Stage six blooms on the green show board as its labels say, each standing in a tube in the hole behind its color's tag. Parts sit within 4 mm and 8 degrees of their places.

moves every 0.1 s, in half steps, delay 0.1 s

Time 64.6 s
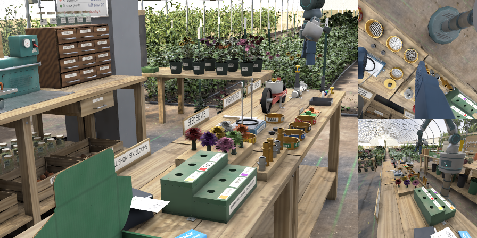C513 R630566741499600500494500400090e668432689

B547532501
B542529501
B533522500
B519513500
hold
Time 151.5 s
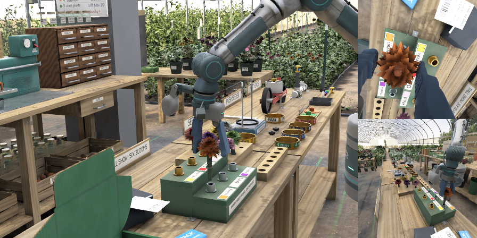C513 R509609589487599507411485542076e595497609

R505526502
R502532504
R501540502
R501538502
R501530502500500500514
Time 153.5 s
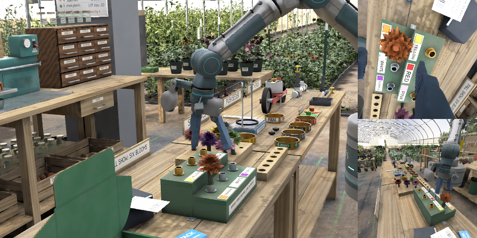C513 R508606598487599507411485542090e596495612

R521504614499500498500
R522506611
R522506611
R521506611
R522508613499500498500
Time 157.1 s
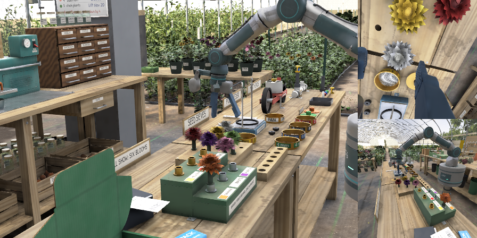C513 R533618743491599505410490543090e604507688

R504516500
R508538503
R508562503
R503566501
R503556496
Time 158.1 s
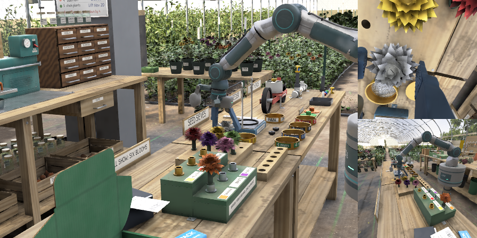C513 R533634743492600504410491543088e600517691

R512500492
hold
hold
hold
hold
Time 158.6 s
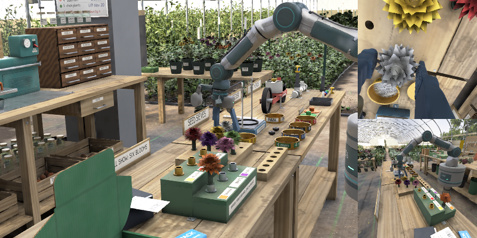C513 R535634743492600504410491543076e601515691

hold
hold
hold
R502484499
R502462499
R502430499
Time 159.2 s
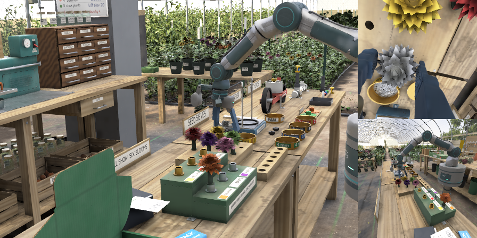C513 R535632743492600504410491543076e601514691

R503406496
R503390496
R501382497
R499380489
R498390472
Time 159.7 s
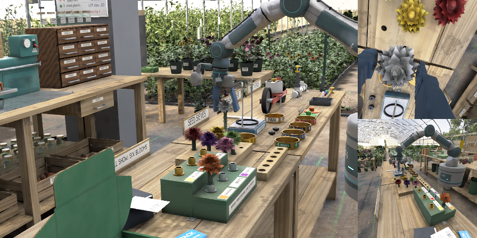C513 R535609742491599505410490543076e606503687

R493428435
R490466399
R488492380
R489496377
R489498379
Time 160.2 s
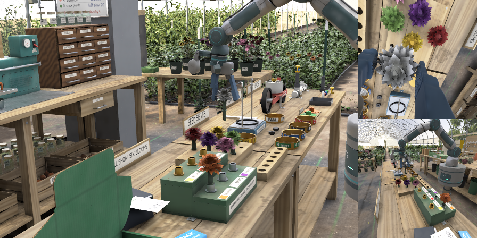C513 R532597719491599505410490543076e609488672

R489496379
R488496380
R487496378
R488498377
R489496379
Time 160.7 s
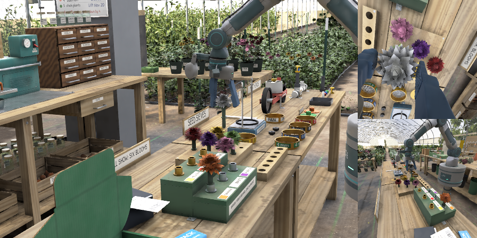C513 R528597692491599505410490543076e609483660

R489496379
R488496380
R489498379
R487498380
R487496380
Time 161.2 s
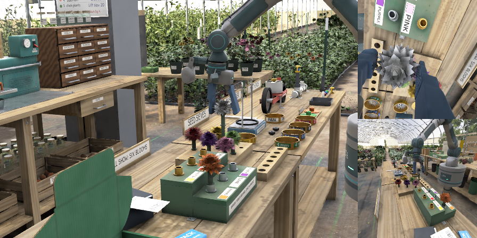C513 R525597662491599505410490543076e609480646

R487496380
R489498379
R489498379
R488498382
R487502384
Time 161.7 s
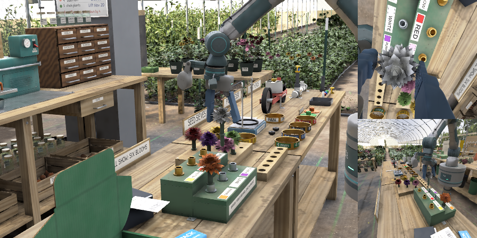C513 R522596631491600505410490543076e607480632

R491528400
R494552421
R497562457
R500550487
R504526503
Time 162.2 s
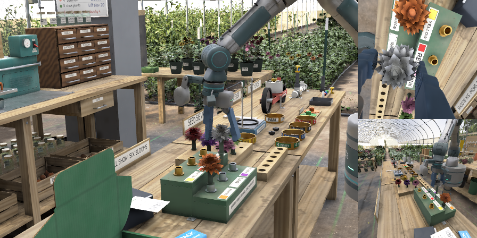C513 R519608611492600505410490543076e600488621

hold
hold
hold
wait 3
R502498504
hold
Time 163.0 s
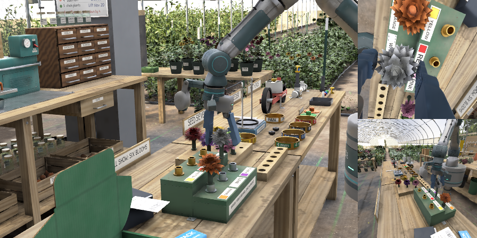C513 R519609612491600504410490543076e600488621

R502498504
hold
hold
R504506505502500499500
R508516507504500498500
R507522506
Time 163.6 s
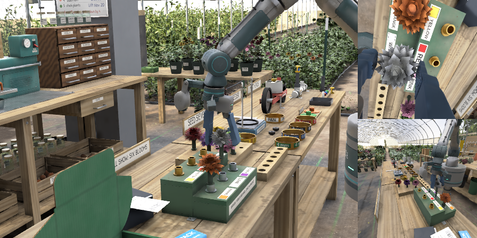C513 R519610612491600505410490543076e600488621

R504524503
R502534499
R502542499
R502538499
R503528501500500500514
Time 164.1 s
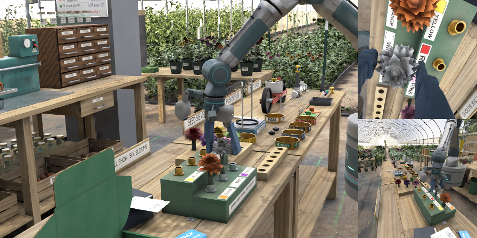C513 R520619612492600506410490543076e595493620

R499514503
R497504504
R490498507
R488496508
R490496507
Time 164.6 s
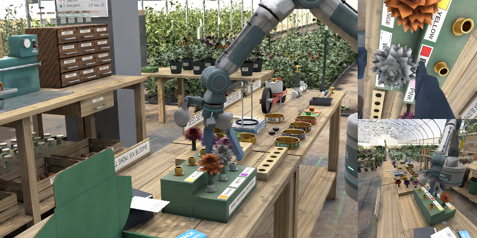C513 R519622613492600506410491542090e594495620

hold
hold
hold
R503478501
R502456504
R501428513
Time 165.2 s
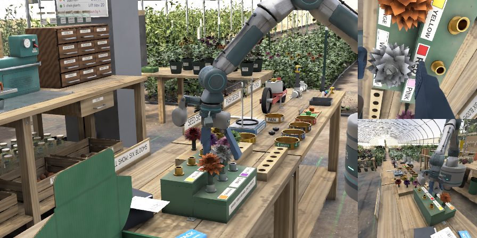C513 R517621614493600506410491543090e594495621

R501420530
R497440563
R496478595
R495506611497500499500
R496514614
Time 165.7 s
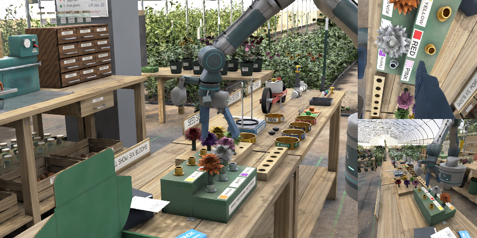C513 R516607625492600506410490542090e599488627

R496514614
R497514612
R496514610500500500500
R494514611
R497514612
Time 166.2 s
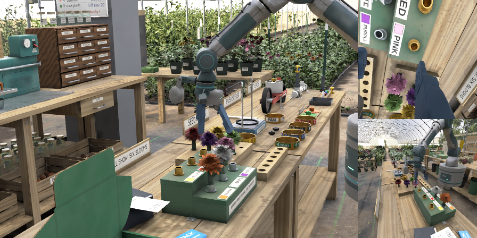C513 R515612653493600504410492542090e596492642

R494514611500502500500
R496514610
R496514610500500500500
R497514606
R496512599500500500500
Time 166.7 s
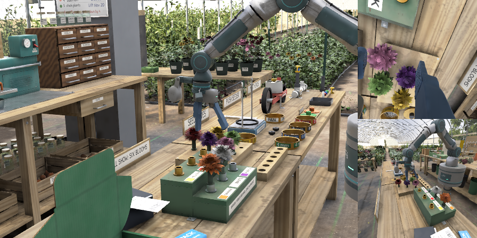C513 R513616682493600503410493543090e594499657

R497510579
R499506554
R500500524
hold
hold
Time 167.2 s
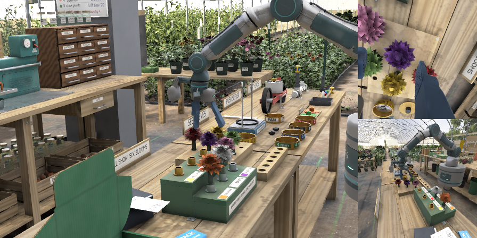C513 R512619699494600503410493543090e592506666

hold
R502498499
hold
hold
R502496495
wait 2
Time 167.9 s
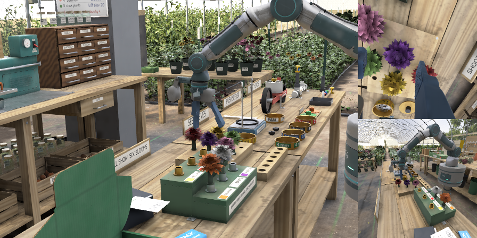C513 R512618699493600503410493543090e592505666

hold
R504518498
R502542499
R504564498
R502568499
R504556498
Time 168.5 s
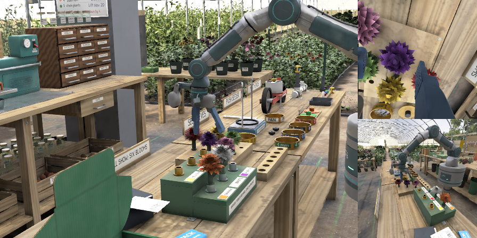C513 R512626699494600503410493543090e590510667

R501540497
R504530498
R504524498503498505485
R510514497
R515510495
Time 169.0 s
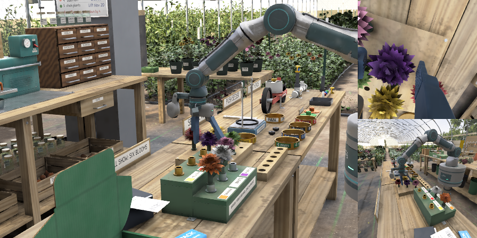C513 R512634699498600502410497544090e587516668

R513508496
R510510497
hold
hold
hold
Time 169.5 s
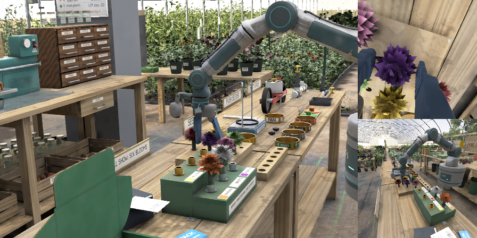C513 R514634698496600502410496543078e588514668

hold
hold
hold
hold
hold
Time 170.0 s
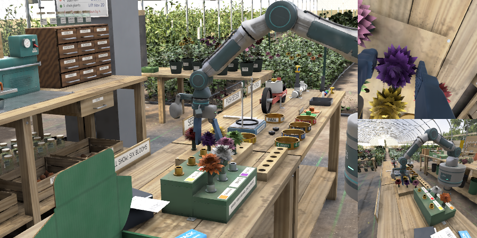C513 R514635699495600503410494543076e588514668

R504486498
R504466498
R501436497
R501412497
R501394497
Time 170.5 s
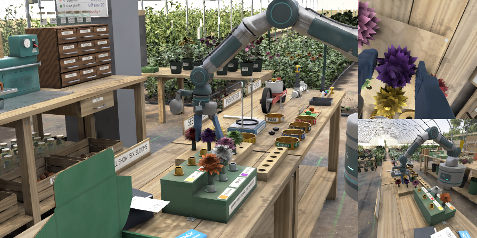C513 R514629699494600503410493543076e590510667

R501386497
R502382495
R505388482
R513420448
R524458411
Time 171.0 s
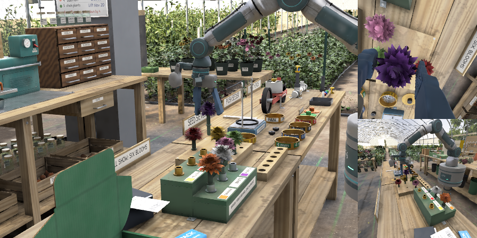C513 R514602697493600503410493543076e598496663

R529486389
R530494386
R530498386
R530498386
R530496386
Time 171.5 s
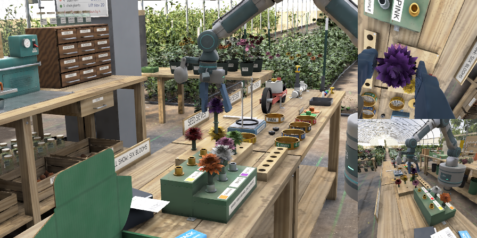C513 R521597669493600504410492543076e605483647

R530496386
R530498386
R530504391
R527528408497500499500
R522552430
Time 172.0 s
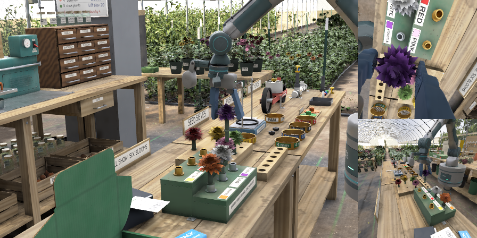C513 R527598644493600504410492543076e609479637

R512562461
R505550487
R503526501
R504506503
R503498501500500500500
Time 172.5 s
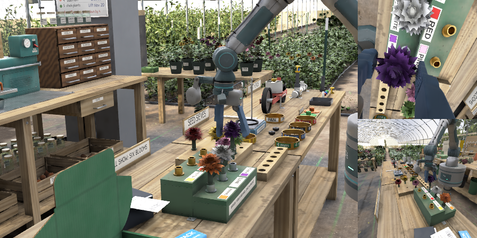C513 R530610634494600503410493543076e605482633

hold
hold
R503506501
R504516503
R504524503
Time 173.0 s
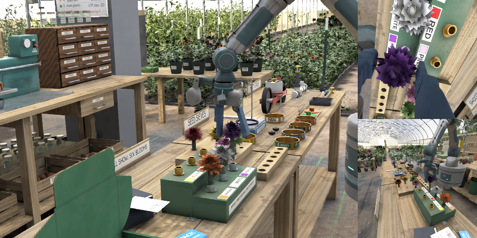C513 R530610634494600503410493543076e604483633

R501526502
R503532501
R503540501
R502538499
R502528499500500500514
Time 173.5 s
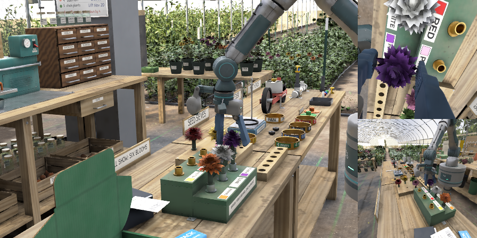C513 R530619635494600503410494543076e600487633

R500512500
R497502504
R492498506
R488498508
hold
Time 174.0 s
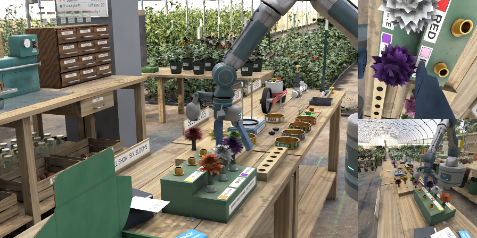C513 R529623635494600503410494543090e598489633

hold
hold
hold
hold
R500478500
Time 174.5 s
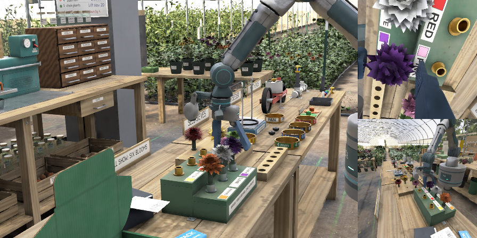C513 R528623636495600503410494543090e597490634

R501456502
R499428512
R500420529
R499442563
R497478592501500502500
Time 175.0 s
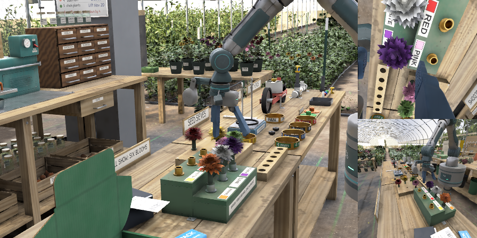C513 R527609639494600503410493543090e603484635

R495504611
R494512613502500504500
R495514613
R496514610502500504500
R494514609
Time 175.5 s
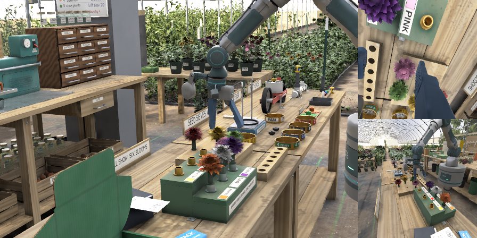C513 R525611670492600503410491543090e602487650

R494514609504500503500
R494514611504500503500
R496512610
R496512610502502504500
R495514608
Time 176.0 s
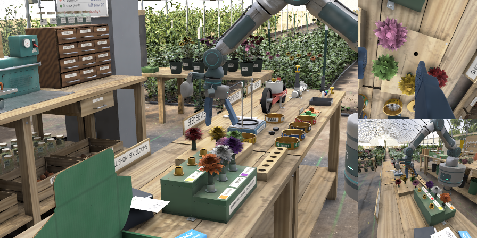C513 R524615695491599504410490542090e600492662

R494514605502500504500
R494512598
R496508577504500503500
R500504553
R500500524
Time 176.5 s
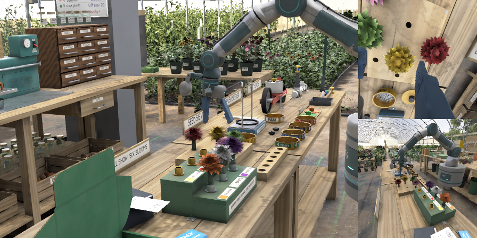C513 R522618720489599505410488543090e599503676

hold
hold
hold
hold
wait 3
R503514496
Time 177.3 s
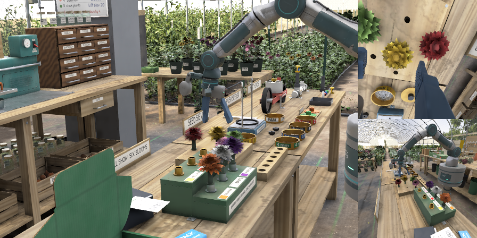C513 R522619721489599506410487543090e599503677

R504536498
R504558498
R504564498
R504554498501500502500
R503536496
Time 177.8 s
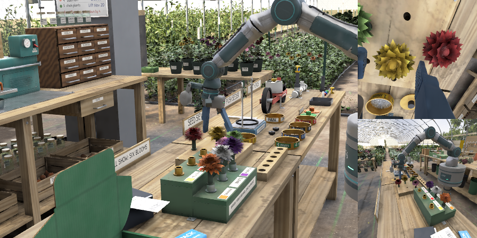C513 R522630721489599505410487543090e596509679

R501516497
R499504498500500500485
R505496497
R513496494
R513496494
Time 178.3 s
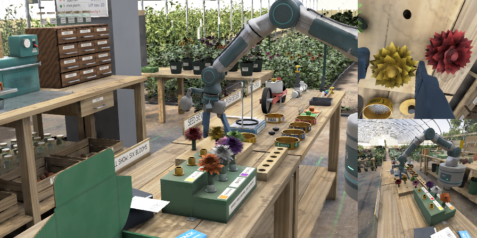C513 R523634721489599505410487543084e595512679

hold
hold
hold
hold
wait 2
R503480496
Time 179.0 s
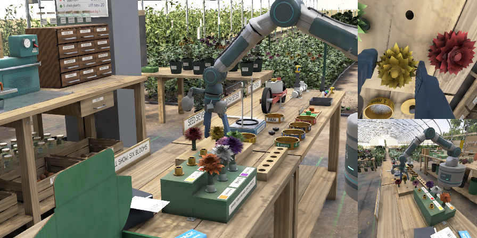C513 R524634721488599506410487543076e595511679

R501460497
R501430497
R502410499
R502392499
R501384497
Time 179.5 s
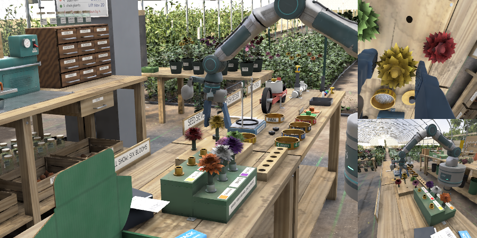C513 R524617721488599506411487543076e600501676

R498382490
R493390475
R483426440
R473466406
R466492386
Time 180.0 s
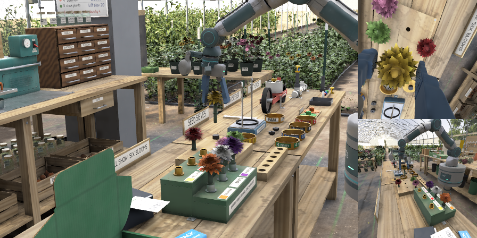C513 R521596713488599506411487543076e605492670

R465496384
R465496384
R468498385
R466498386
R466498386
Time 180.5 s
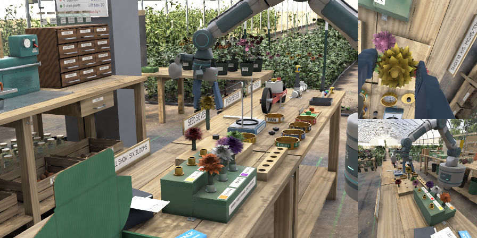C513 R512596684488599506411487543076e601490657

R465498384
R467498385
R466496386
R466496386
R466498386
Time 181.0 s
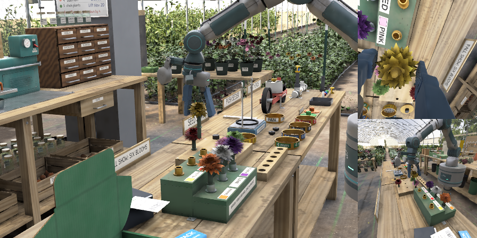C513 R501596652488599506411487543076e595493640

R466498386
R464496387
R467498387
R467498387
R467498387
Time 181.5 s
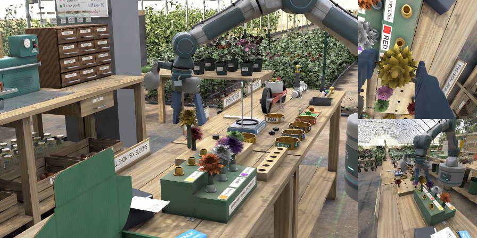C513 R492596624489599506411487543076e589500627

R467498389
R469502397
R477508423
R486514451
R495510480
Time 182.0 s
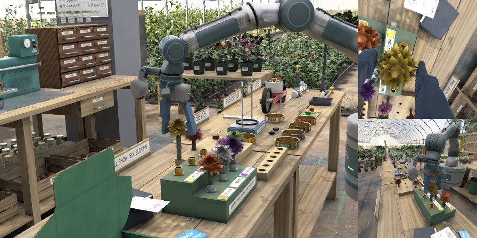C513 R485597602489599506411487543076e584511616

hold
R503496501
hold
hold
hold
hold
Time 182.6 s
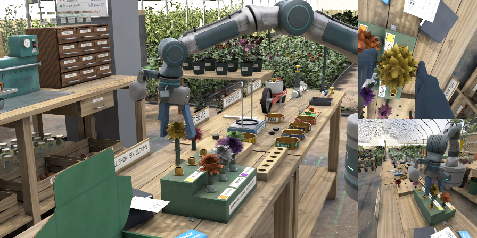C513 R484598600488599505410487543076e583514615

R503498507
R504498509
hold
hold
hold
R504508500
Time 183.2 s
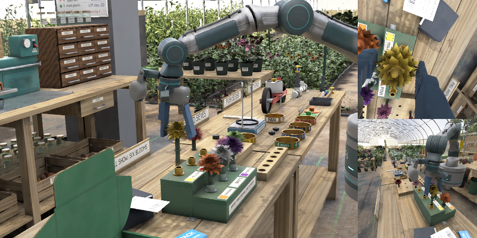C513 R485599601488599505410487543076e583513615

R506518499
R507524501
R505524502
R504532503
R504540503
